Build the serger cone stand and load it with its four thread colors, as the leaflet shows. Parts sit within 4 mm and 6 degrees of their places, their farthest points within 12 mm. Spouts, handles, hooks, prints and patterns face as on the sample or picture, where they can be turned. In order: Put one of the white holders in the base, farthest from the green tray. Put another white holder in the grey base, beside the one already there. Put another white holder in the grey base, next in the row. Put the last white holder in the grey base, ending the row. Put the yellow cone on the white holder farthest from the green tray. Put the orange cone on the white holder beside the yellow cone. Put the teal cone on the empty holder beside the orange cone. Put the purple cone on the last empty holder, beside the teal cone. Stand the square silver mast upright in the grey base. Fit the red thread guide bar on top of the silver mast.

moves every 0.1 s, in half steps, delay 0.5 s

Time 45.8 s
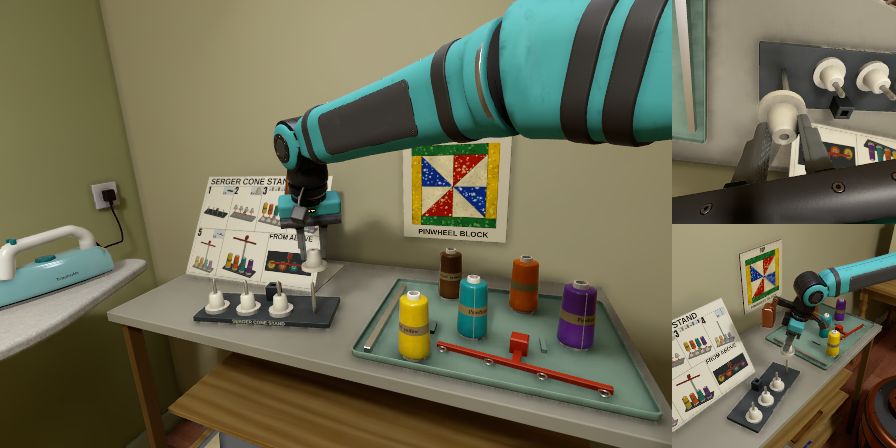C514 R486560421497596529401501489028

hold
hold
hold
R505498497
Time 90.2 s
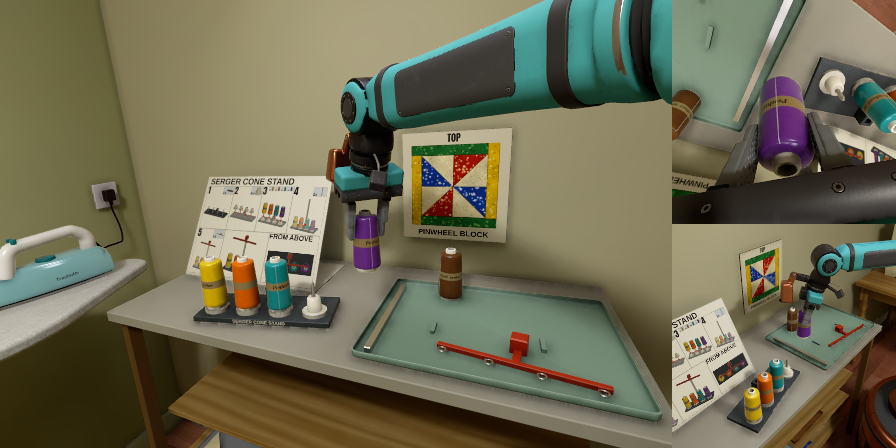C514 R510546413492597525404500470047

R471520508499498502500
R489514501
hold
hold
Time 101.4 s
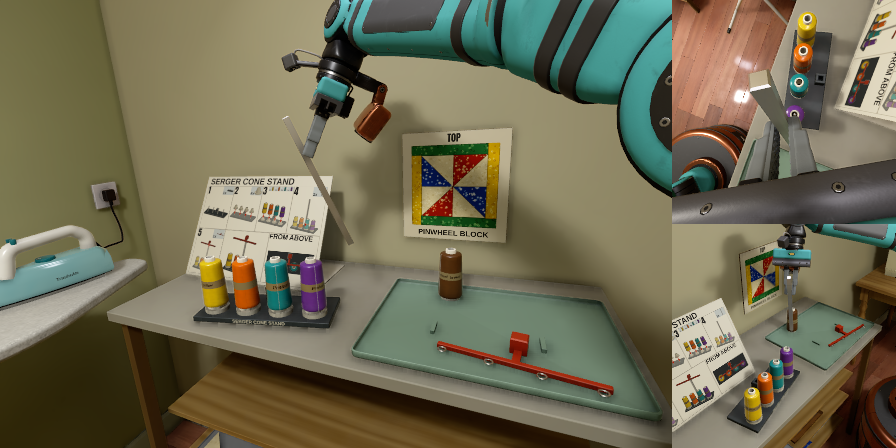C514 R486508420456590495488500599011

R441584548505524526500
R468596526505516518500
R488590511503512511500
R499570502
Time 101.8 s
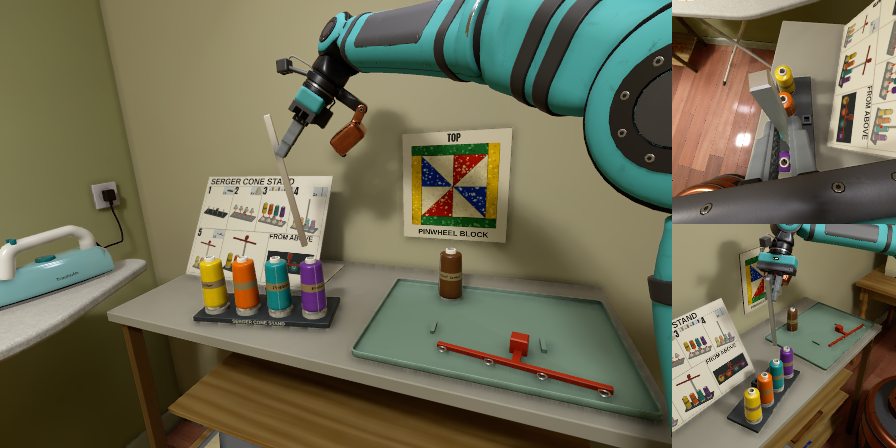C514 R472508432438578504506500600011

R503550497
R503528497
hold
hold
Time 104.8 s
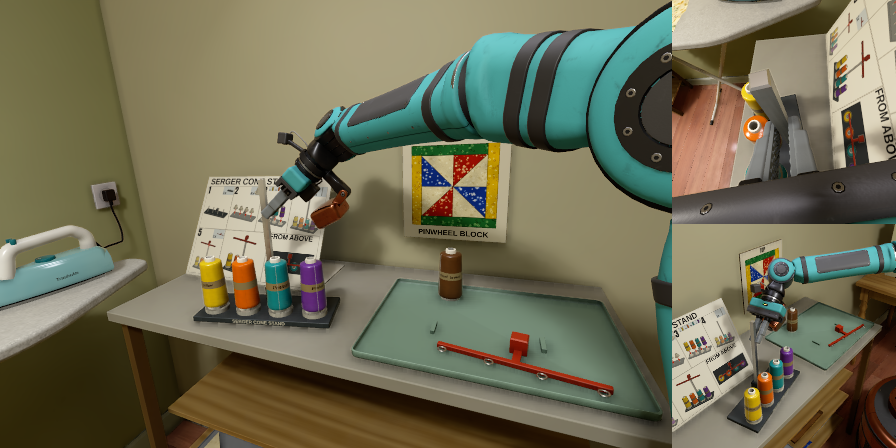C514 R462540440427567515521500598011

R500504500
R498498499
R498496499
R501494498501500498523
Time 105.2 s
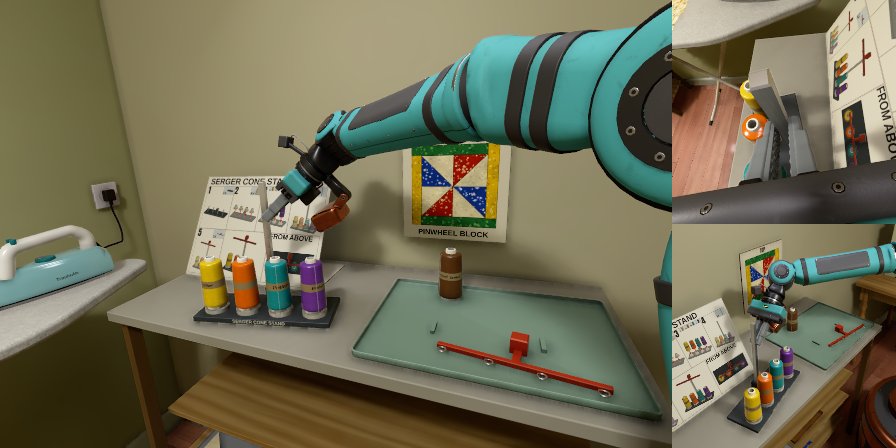C514 R462541440427567516521500598011

hold
hold
hold
R503494497
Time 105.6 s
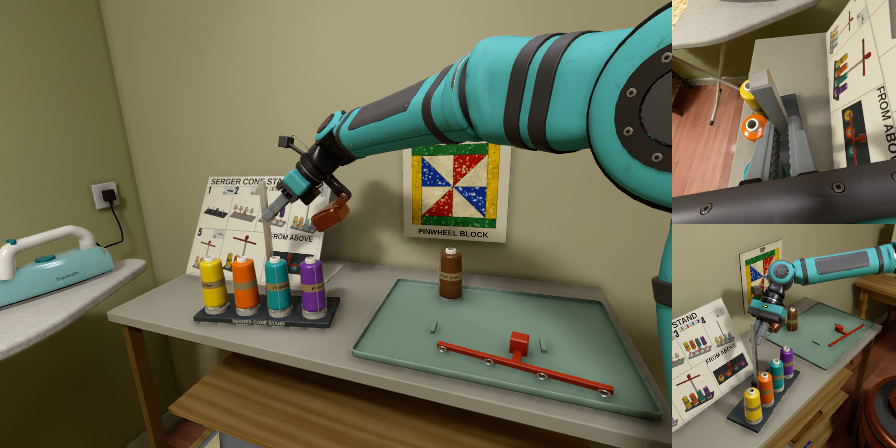C514 R462541440427567515521500598011

R511484497
R523470492
R547458480500498500500
R572452466499496498500
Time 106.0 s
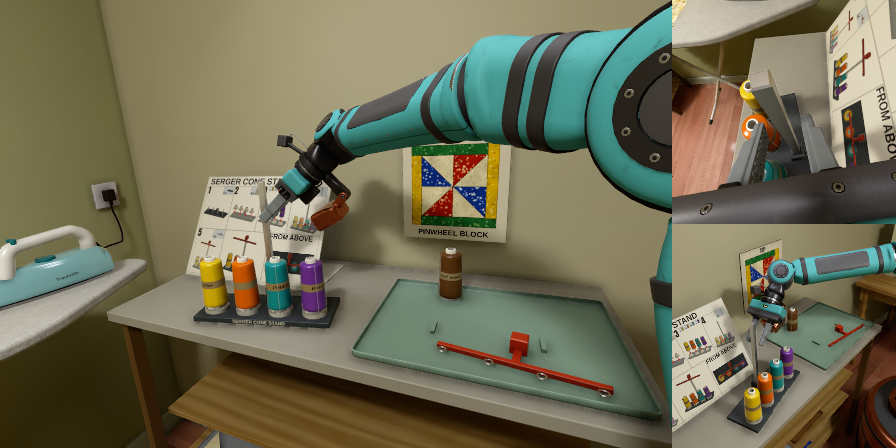C514 R462541440428567515521500598034

R596458448498492493500
R612468436499488487500
R621480426499480483500
R622490420498474477500
R618494421497468472500
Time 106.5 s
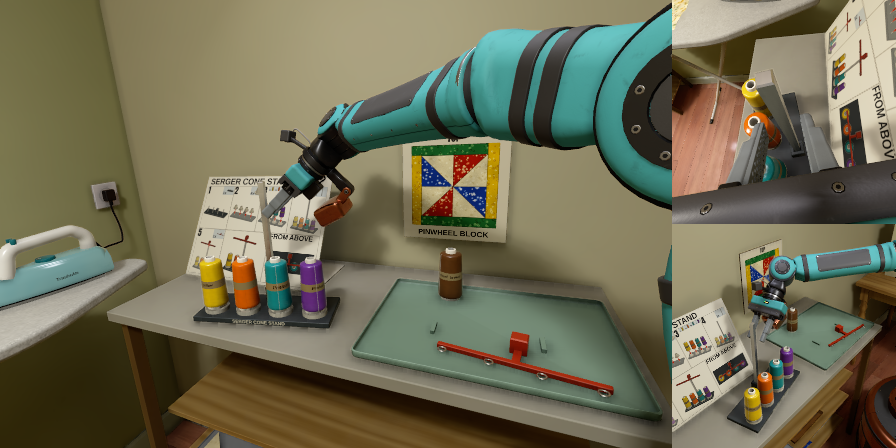C514 R465537439428567515520500598034

R613500424499466468500
R609502429499464466500
R609504431502464465500
R606502432504464466500
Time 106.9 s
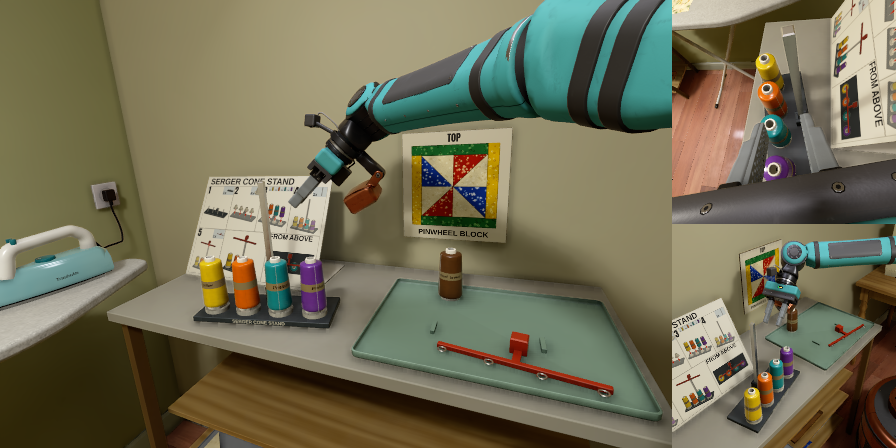C514 R481532430431571510514500599034

R606502432505464466500
R606502432505464466500
R606500434507464467500
R606500434509464467500
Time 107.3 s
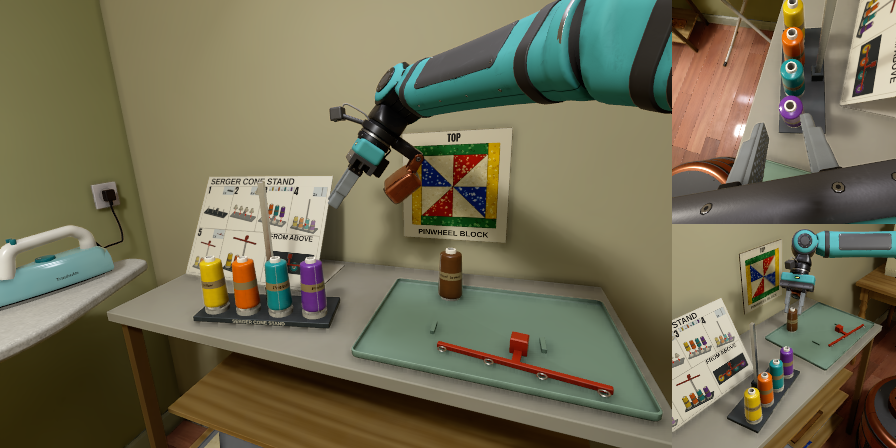C514 R500532418442582498496499600034

R605502436511464468510
R605506436513464470500
R605510438515464471500
R606518443516464471500
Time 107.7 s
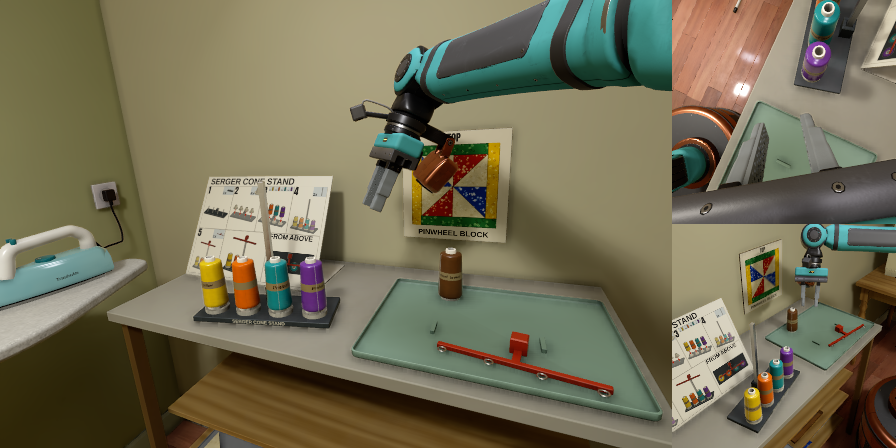C514 R518532407460591491476499597034

R605526445519464470500
R600538449520464472500
R595550452520464472500
R586566460522464473500
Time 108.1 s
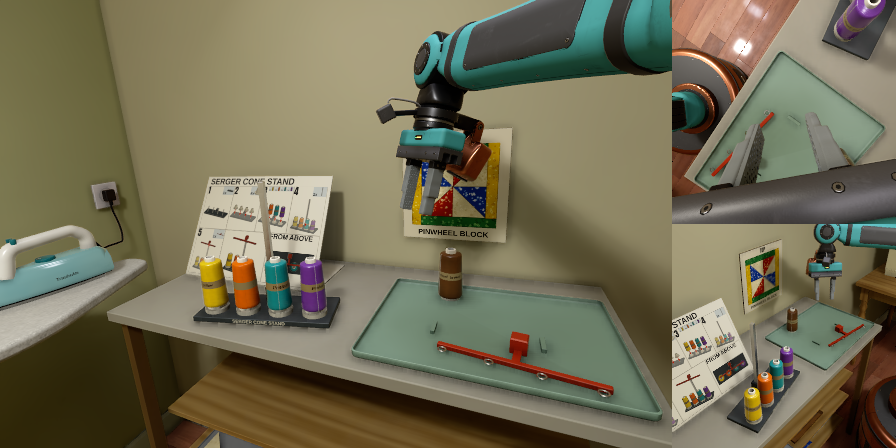C514 R535533396478597490457499590044

R580580469524464476500
R569600478523466477500
R558614485522468481500
R543624494519474485500
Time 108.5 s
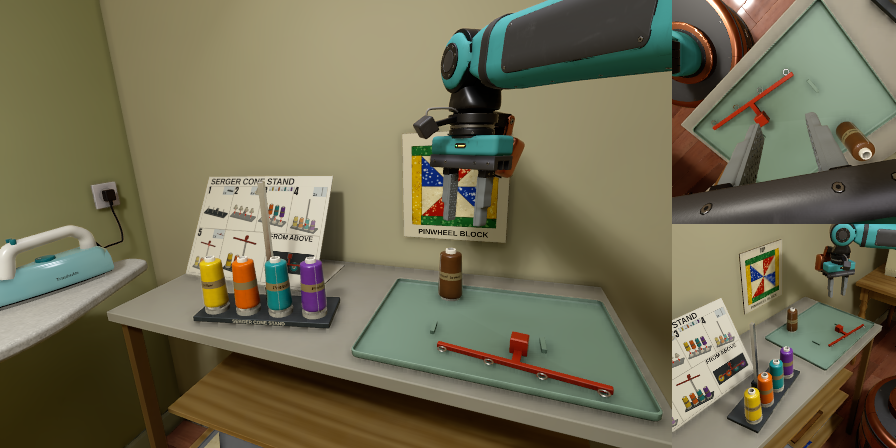C514 R552537387495600497440499580044

R531624500516480488500
R517610505511488491500
R510592507508492494500
R505568504
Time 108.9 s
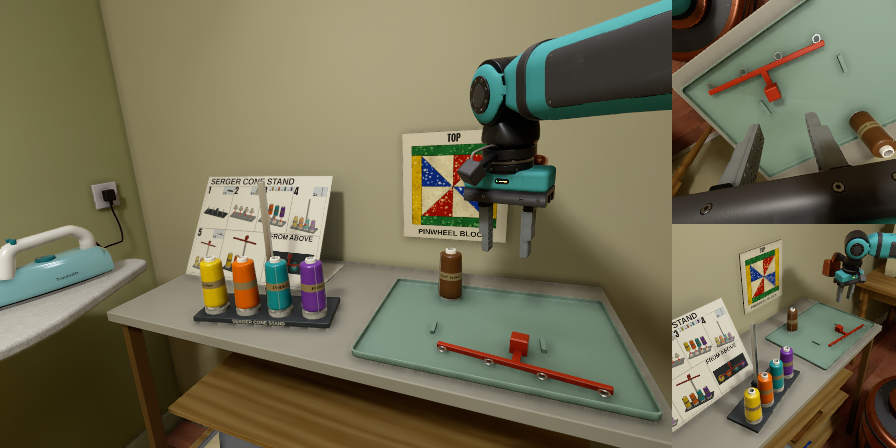C514 R566549382508599510425499566044

R504546501
R502524501
hold
hold
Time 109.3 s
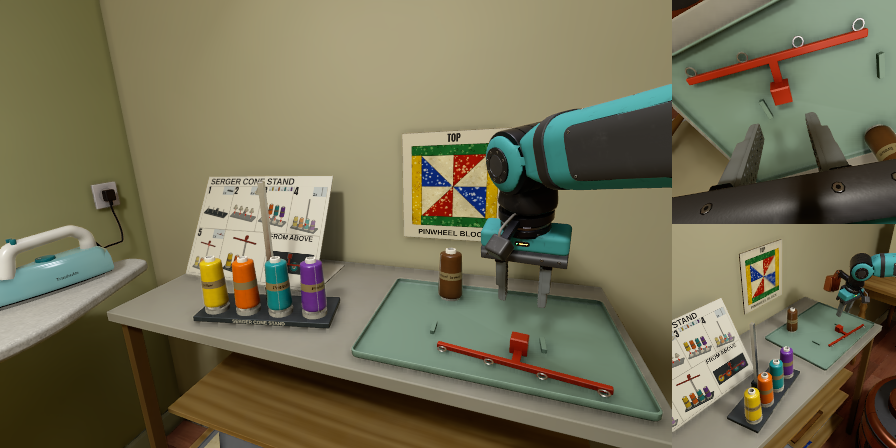C514 R572570381513597520417500556044

hold
hold
hold
R499498498
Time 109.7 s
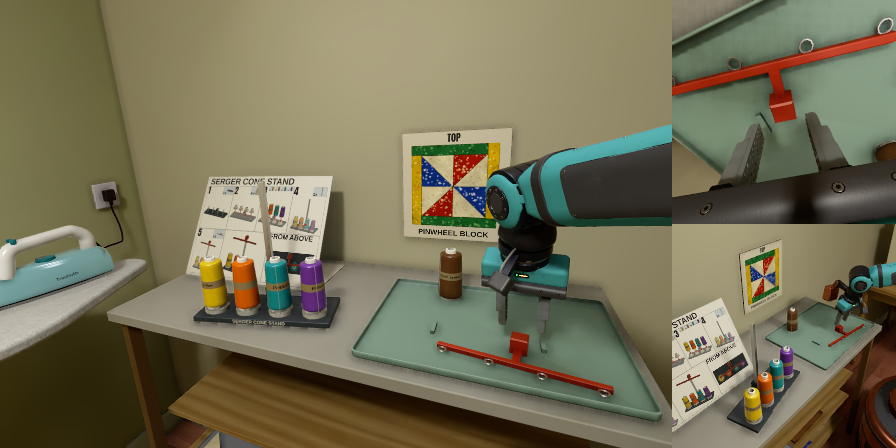C514 R573579382514596522416500554044

hold
R498498499
R498498499
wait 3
R501510498
R502522499
R504532501
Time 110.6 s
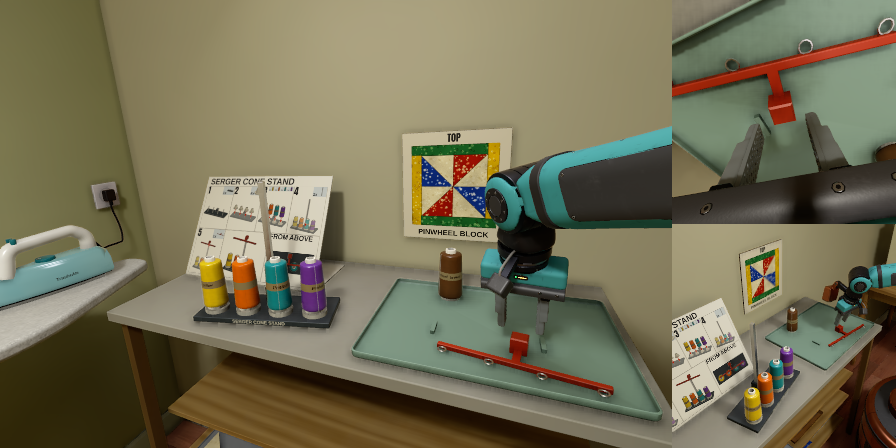C514 R572580382514596522416500554044

R504534501
R502530501
R502524501
hold
hold
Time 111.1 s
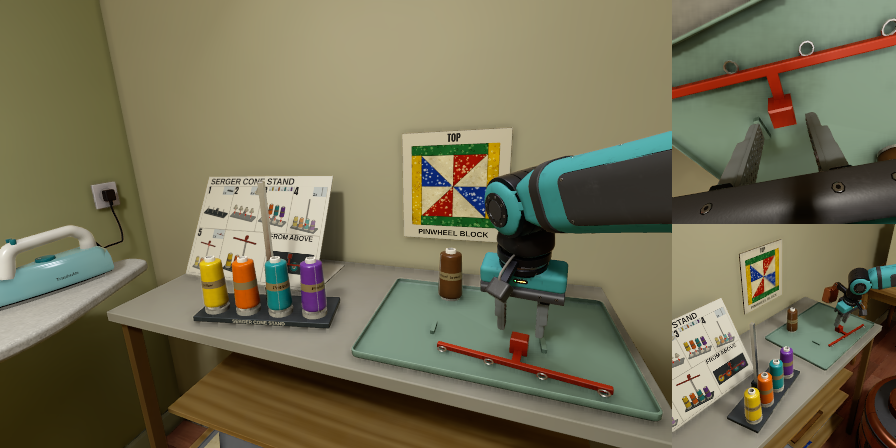C514 R573583383514596522416500554044

hold
R499498498500500500468
hold
hold
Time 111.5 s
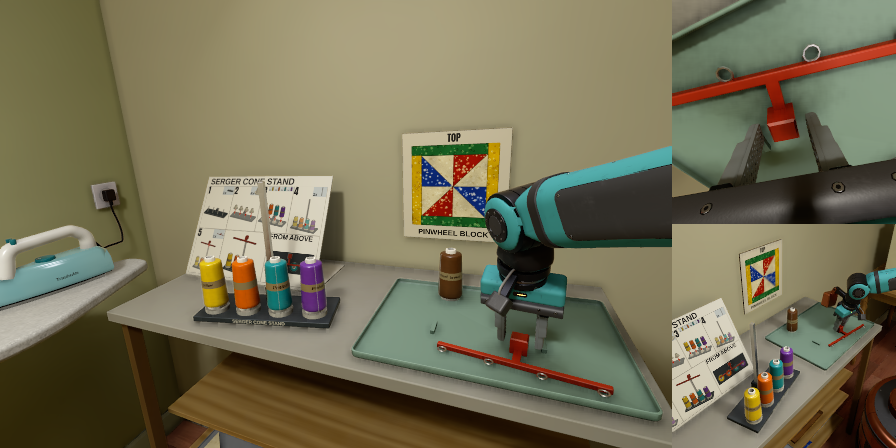C514 R573587383514596522416500554044

R501498498
hold
hold
R501482498
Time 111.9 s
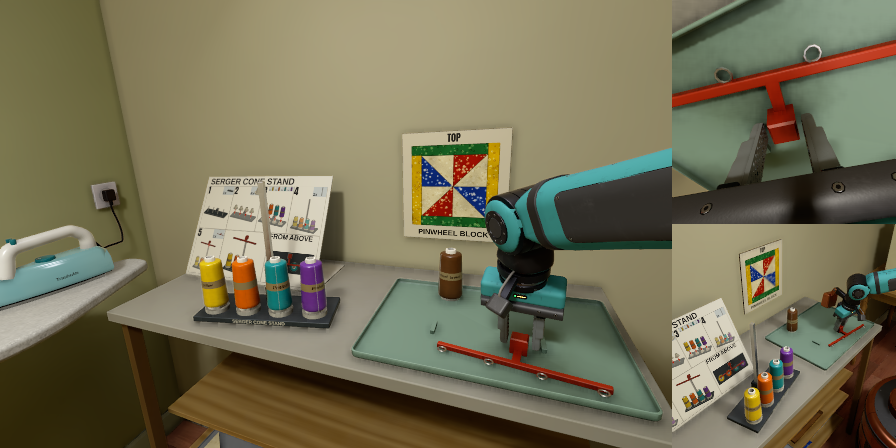C514 R573588383514596522416500554026

R501460498
R501428498
R501400498500498500500
R501376498
R501362498500496500500
R499354498500496500500
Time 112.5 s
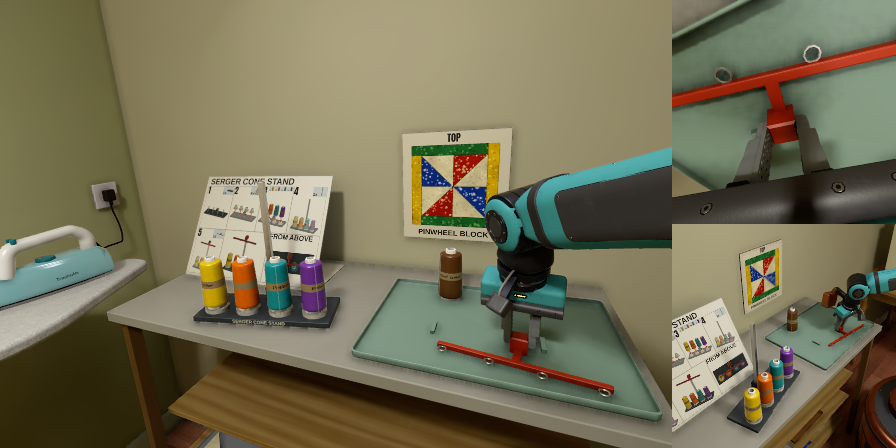C514 R573587383514596522416500554025

R498354499500494500500
R496352501500492500500
R493354502500492500500
R484356506500490500500
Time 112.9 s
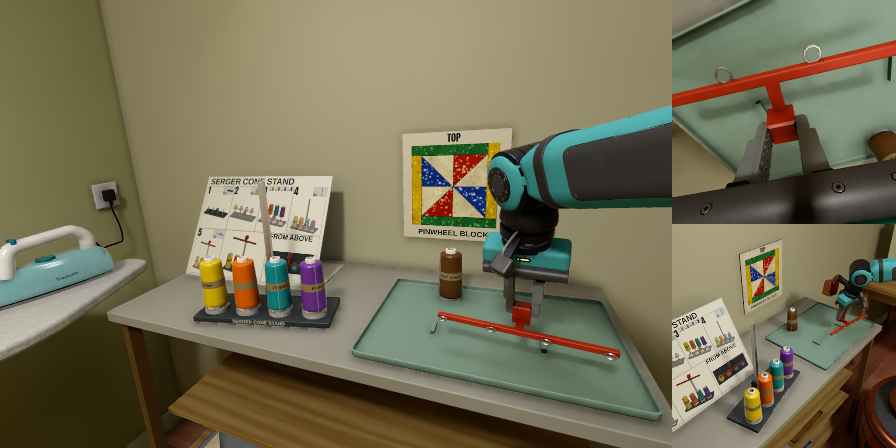C514 R573570383514596522415500553025

R471360513500490500500
R454368522500490500500
R435376531500490500500
R416394541500490500500
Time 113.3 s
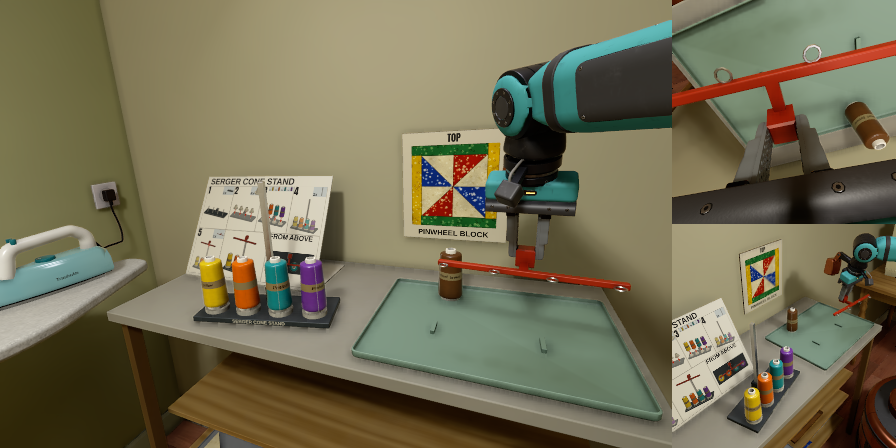C514 R573546383513596523414500550025

R398412550500488500500
R384436557500488500500
R377456561499488502500
R372474563499490502500
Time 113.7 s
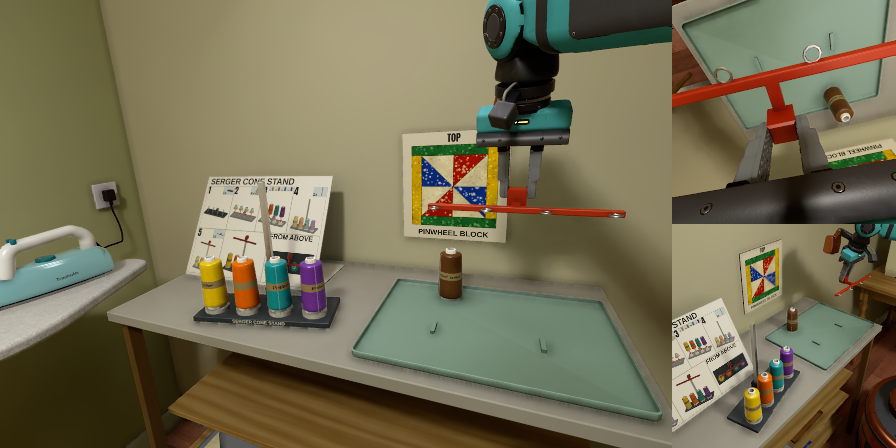C514 R568523386512596524411500546025

R369486565499490502500
R367494564500490500500
R367498564500488500500
R369500565500488500500
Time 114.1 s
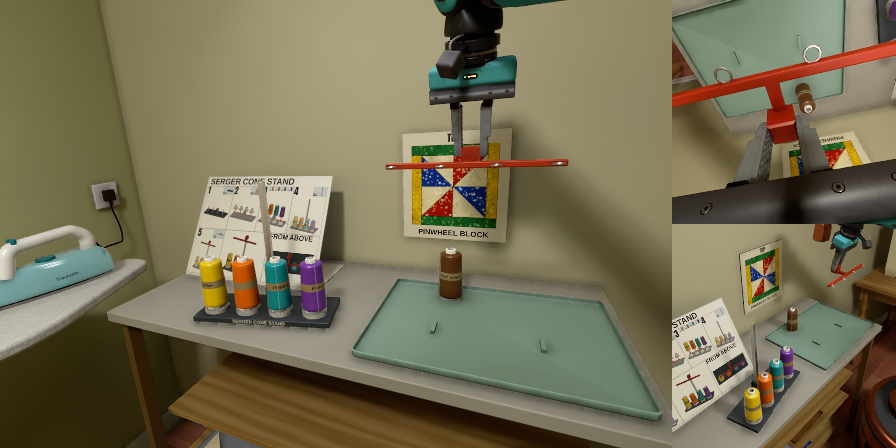C514 R551509394511596525408500540025

R369500565499488502500
R371500565501490502500
R372498563501490502500
R372498563501490502500
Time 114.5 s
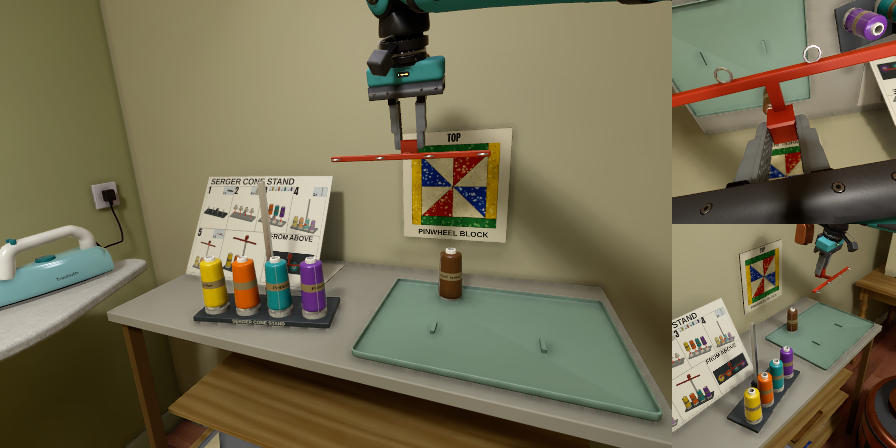C514 R530507405510596525406501534025

R372498563500490500500
R371500565500492500500
R372502563500492500500
R376506563
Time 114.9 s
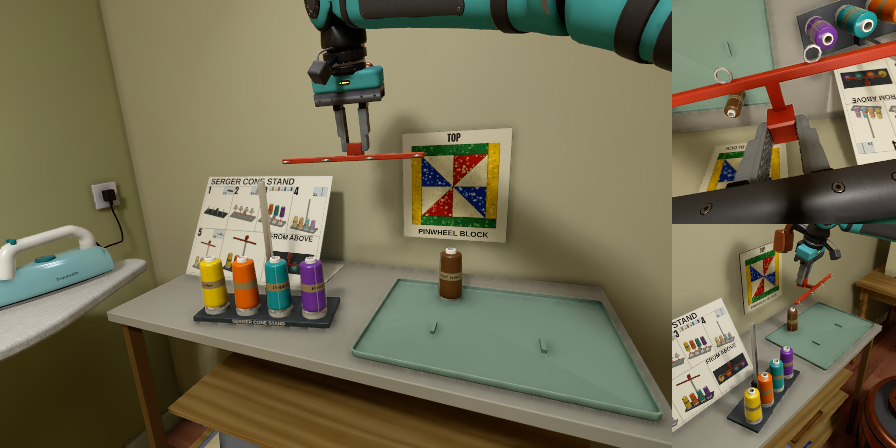C514 R508507417508596525404500528025

R382508558
R396514552501498502500
R416518541
R444522528
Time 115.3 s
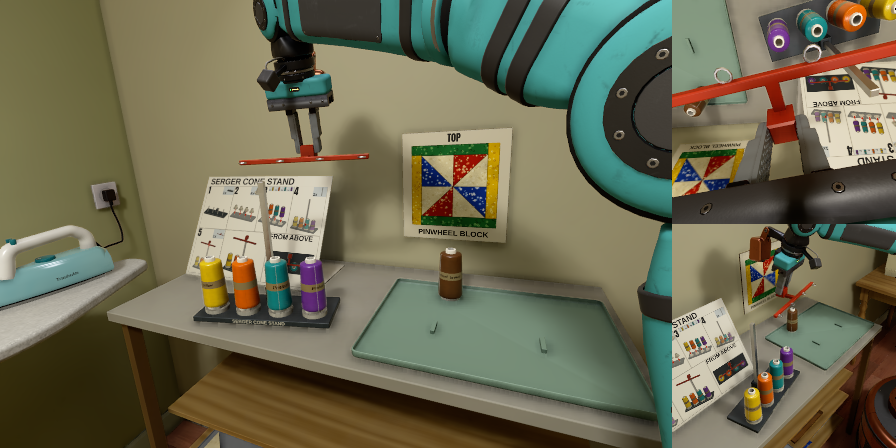C514 R486507428507596526403501523025

R471522515
R488516505
hold
hold
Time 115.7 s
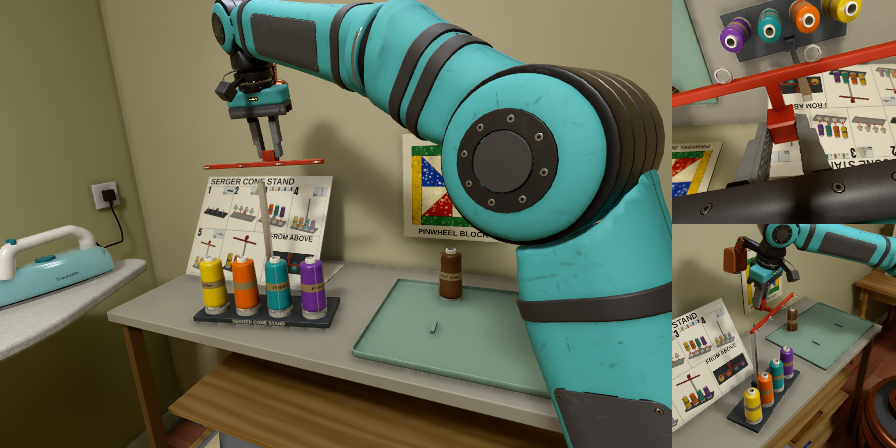C514 R466509438506596526402500521025

hold
hold
hold
R505496497
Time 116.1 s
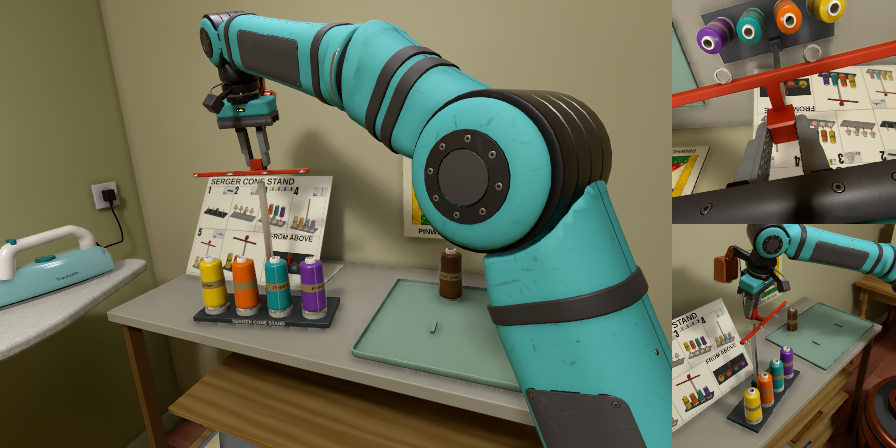C514 R461513441505596526402500521025

hold
hold
R503496497
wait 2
R503498497
R503504497
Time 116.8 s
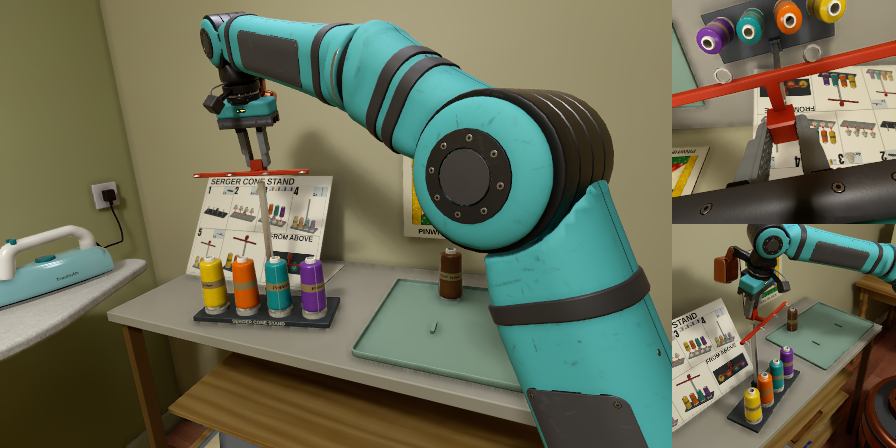C514 R461513441505596526402500521025

R503508497
R501510498
R501510498
R501512498498500499500
R503512497
R503512497
R503512497
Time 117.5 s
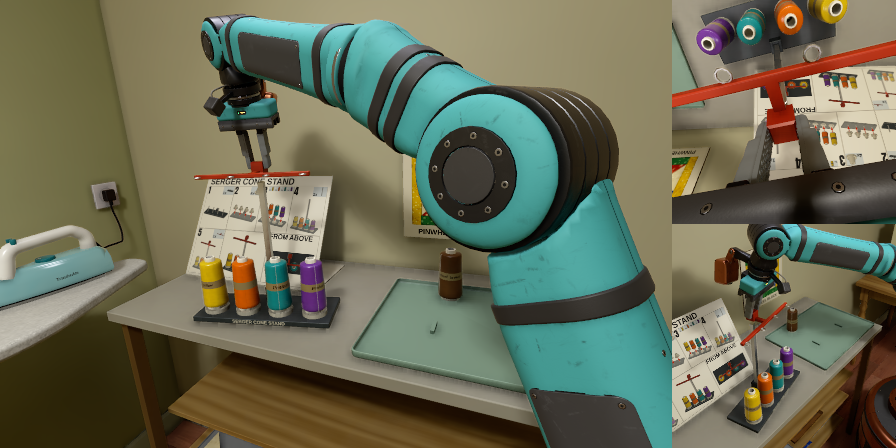C514 R461514441505596526402500521025

R503512497
R502512499
R501512498
R501512498
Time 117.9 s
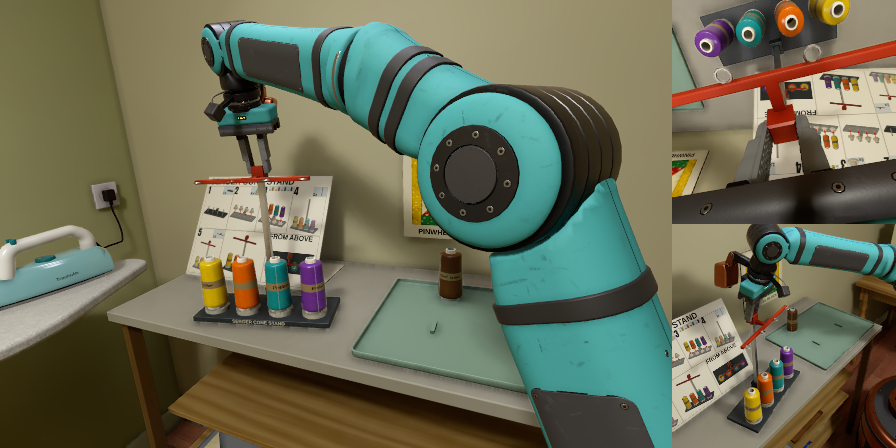C514 R461517441506597525402500521025

R501516498
R502516499
R502518499500500500500
R502518499
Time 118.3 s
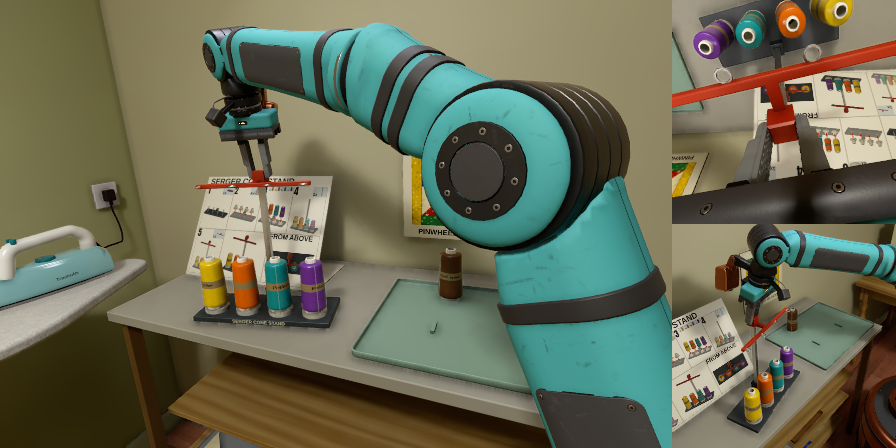C514 R461519441506597525402500521025

R502518499
R502518499
R502516499
R502512499
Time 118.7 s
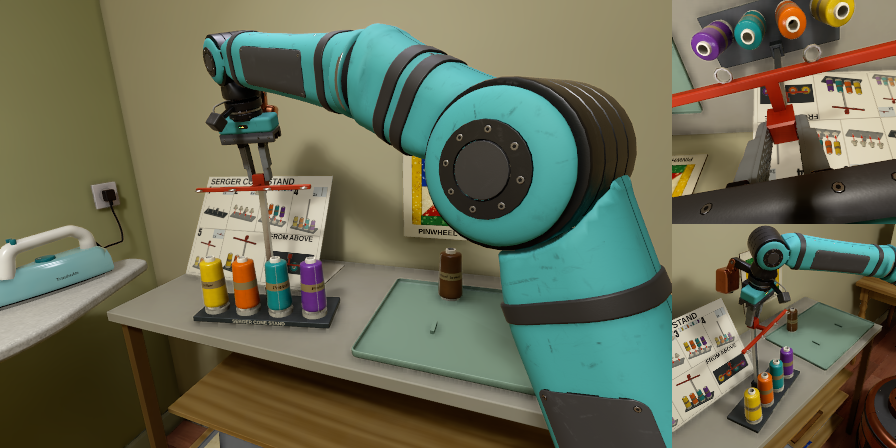C514 R461521441505597526402500521025

hold
hold
R501504498
R501498498
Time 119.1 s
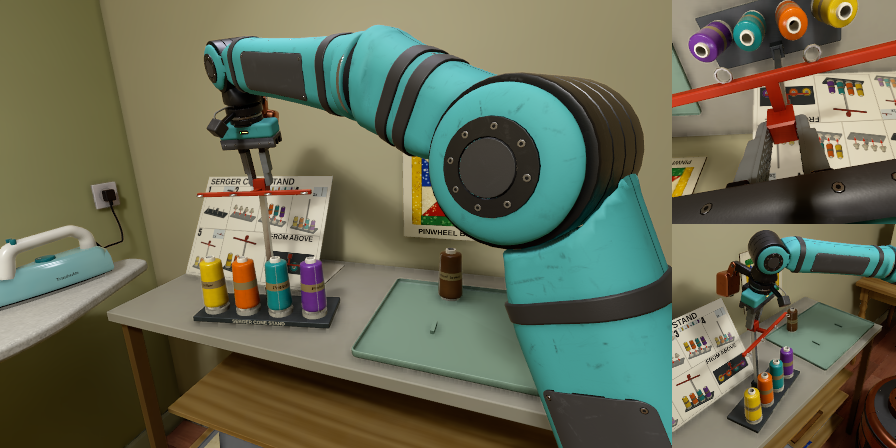C514 R461523440505596526402500521025

R501494498
R502492499500500500510
R503492497500500500509
hold
hold
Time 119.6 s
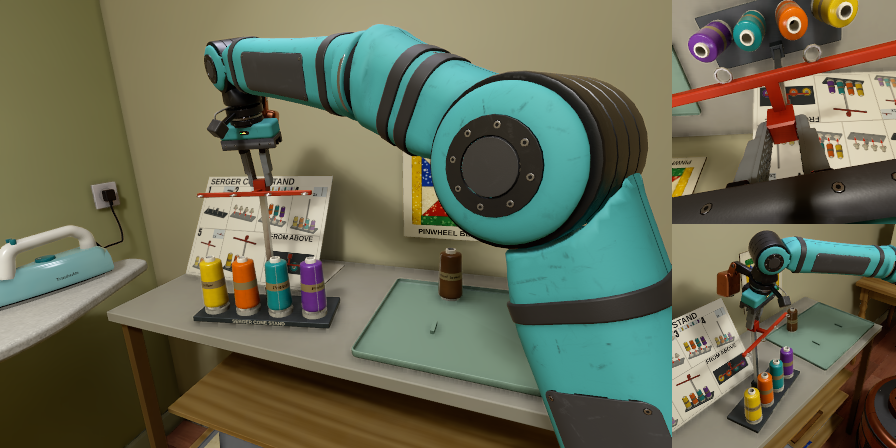C514 R461523440506596526402500521025

R502494499
R502484499
R502470499
R504448495
